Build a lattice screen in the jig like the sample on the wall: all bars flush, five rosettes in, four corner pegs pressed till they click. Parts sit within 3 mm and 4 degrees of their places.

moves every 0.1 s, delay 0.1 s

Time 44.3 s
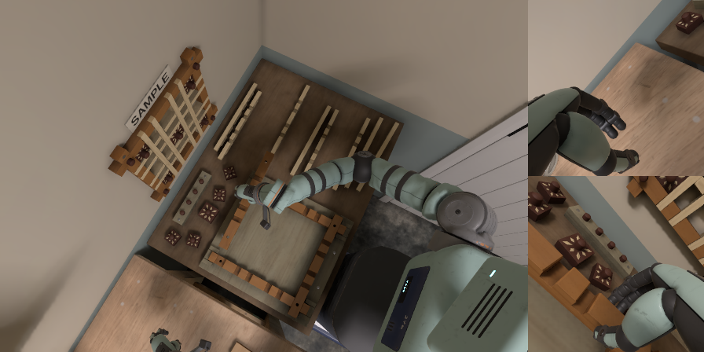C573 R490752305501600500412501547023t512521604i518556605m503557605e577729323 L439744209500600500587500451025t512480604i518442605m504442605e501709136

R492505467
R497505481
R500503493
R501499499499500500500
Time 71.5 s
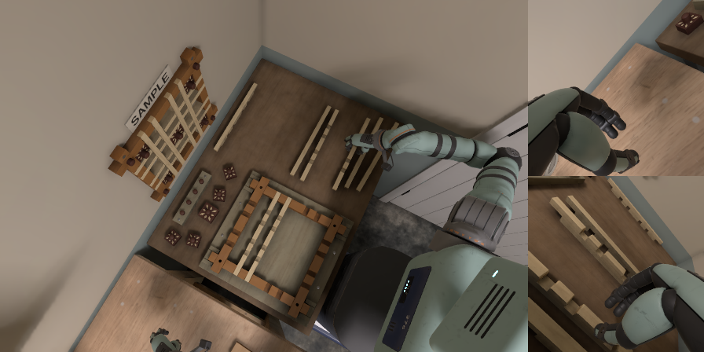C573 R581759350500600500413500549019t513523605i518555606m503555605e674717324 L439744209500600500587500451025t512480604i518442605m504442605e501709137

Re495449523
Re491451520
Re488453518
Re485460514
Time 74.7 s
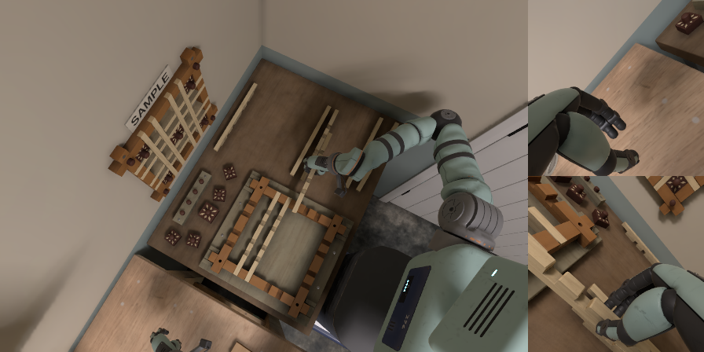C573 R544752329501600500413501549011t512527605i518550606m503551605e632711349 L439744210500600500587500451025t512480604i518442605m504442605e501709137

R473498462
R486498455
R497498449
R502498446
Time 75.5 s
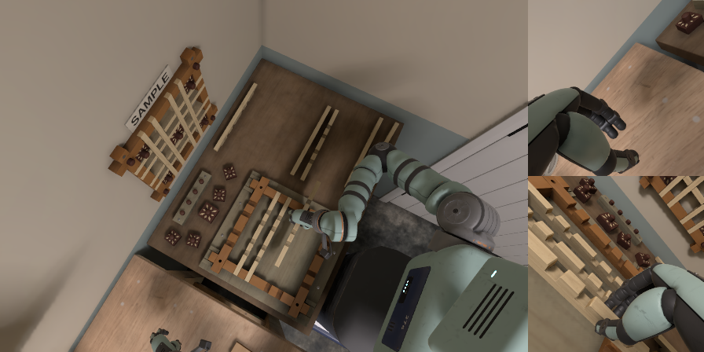C573 R530752288500600500413500549011t513527605i518550606m503551605e595731333 L439744209500600500587500451025t512480604i518442605m504442605e501709137

R502504449t500504499i499496499
R502505461
R502506477
R502504490
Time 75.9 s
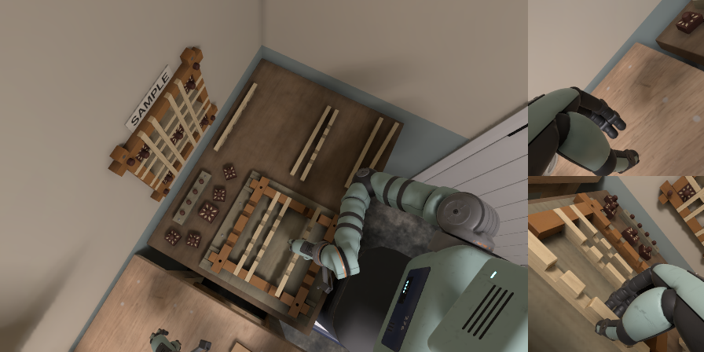C573 R530755266500600500413500549011t513527605i518550606m503551605e584740316 L439744209500600500587500451025t512480604i518442605m504442605e501709137

hold
R502498501
hold
hold
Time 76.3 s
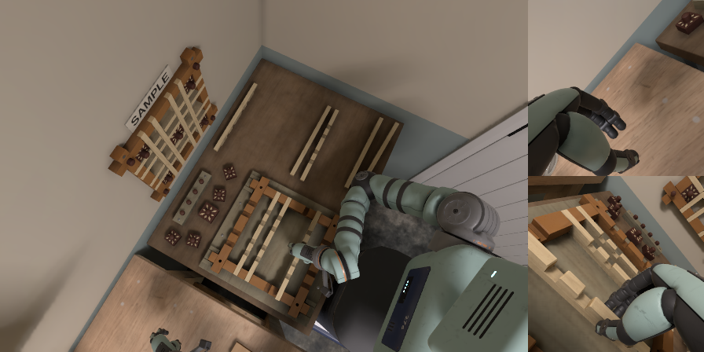C573 R530756264500600500413500549011t513527605i518550606m503551605e583741313 L439744209500600500587500451025t512480604i518442605m504442605e501709137

hold
hold
hold
R502498501
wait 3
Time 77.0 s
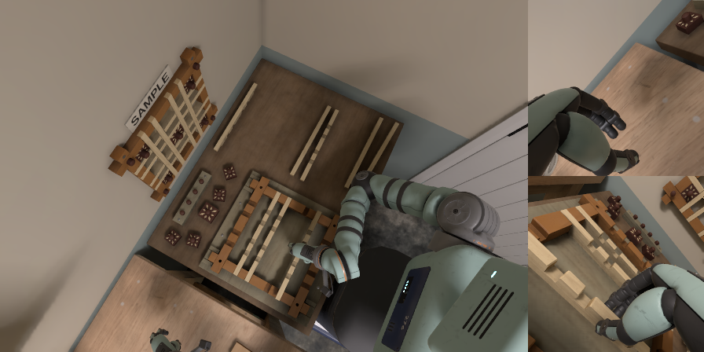C573 R530755264500600500413500549011t513527605i518550606m503551605e583741313 L439744209500600500587500451025t512480604i518442605m504442605e501709137

R503502501
R503506501499501501500
R503506500
R502505500
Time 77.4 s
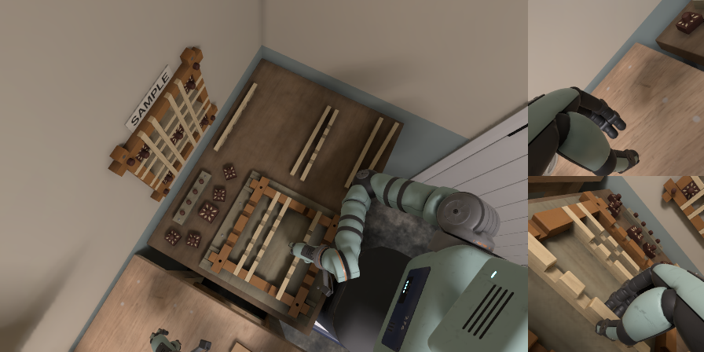C573 R531758264499600499413500549011t513527605i518550606m503551605e584741315 L439744209500600500587500451025t512480604i518442605m504442605e501709137

R501506501
R501506501
Rt499504499m500499500
R502500500
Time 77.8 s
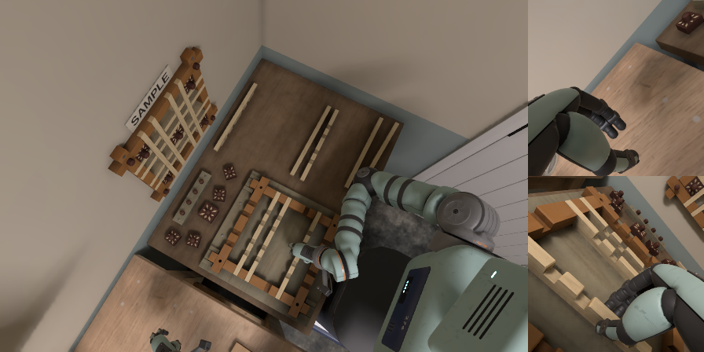C573 R531760265499600499413500549011t513527605i518550606m503551605e585740316 L439744209500600500587500451025t512480604i518442605m504442605e501709137

hold
hold
R501502500t500506498i500495498m500498500
R501504500
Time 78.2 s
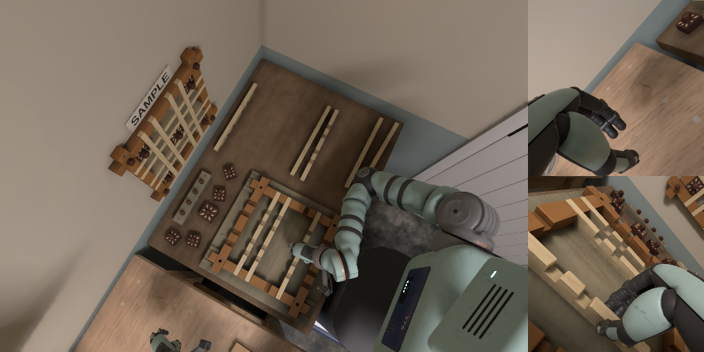C573 R531761264499600499413500549011t512527605i518550606m503551605e585740316 L439744209500600500587500451025t512480604i518442605m504442605e501709137

R502502501t500502500i500499500m500499500
R502499501t500499500i500501500m500501499
Rt500498500i500502500m500502499
R501497500t500498500i500502500m500503500
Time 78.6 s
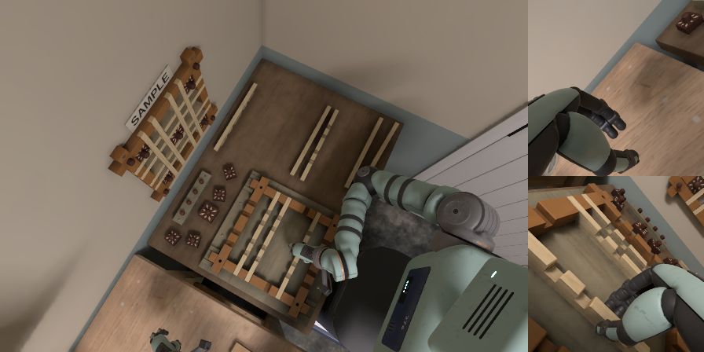C573 R531762265499600499413500549012t512526605i518551606m503551606e585740317 L439744209500600500587500451025t512480604i518442605m504442605e501709137

R501492500t500497500i500503500m500503500
R502488501t500496500i500506500m500504500
R502482507t500498500i500504500m500502500
R502478515500500501500i500502499e502497507
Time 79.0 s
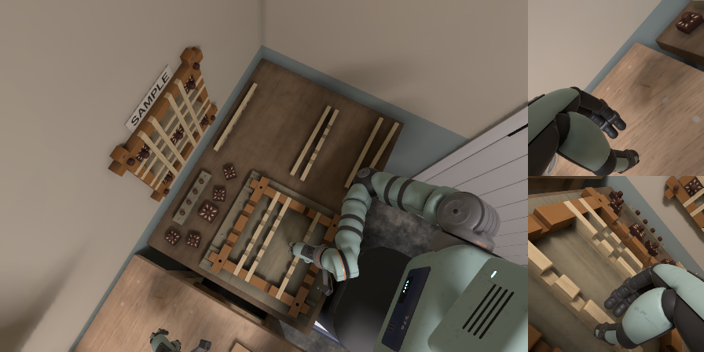C573 R531759265499600499413500549020t512523605i518555606m503555605e585740316 L439744209500600500587500451025t512480604i518442605m504442605e501709137

R504480530501500502500e508488524
R505486544502500502500e518480539
R506492551502500503500e529476544
R506496553502500503500
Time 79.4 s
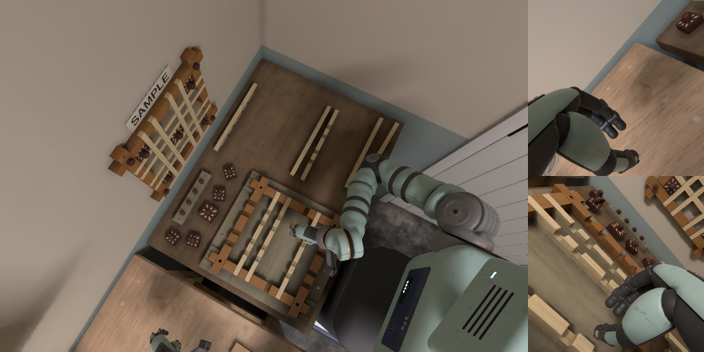C573 R532752277497600500413497549021t512522605i518556605m503556605e590736326 L439744209500600500587500451025t512480604i518442605m504442605e501709137

R506498553502500503500
R507499553502500503500
R511498552502499503500
R515498551502499503500
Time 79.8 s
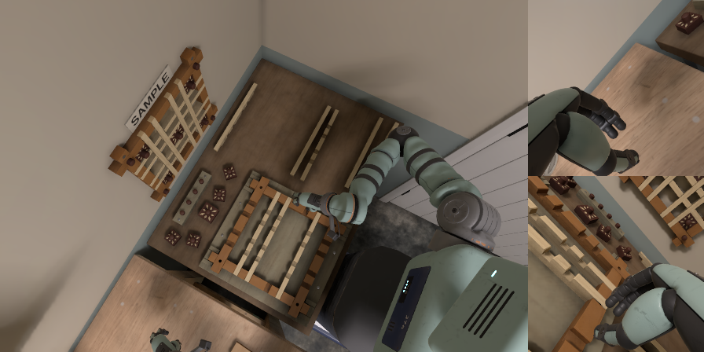C573 R535751304492600503413492549021t512522605i518556605m503556605e608724342 L439744209500600500587500451025t512480604i518442605m504442605e501709137

R517499551502500503500
R518499551502500503500e548459513
R519499550501500503500e546456509
R519499549501500503500e539458503
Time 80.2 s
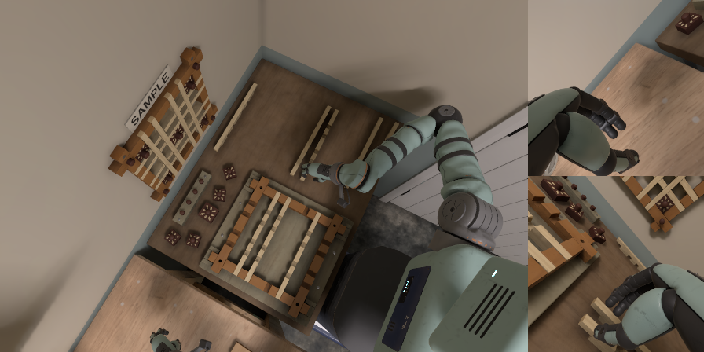C573 R542751324489599506413487548021t512522605i518556605m503556605e631708350 L439744209500600500587500451025t512480604i518442605m504442605e501709137

R518501549502500503500e533461500
R518504548502500504500
R517511544501500503500
R515516539501500502500
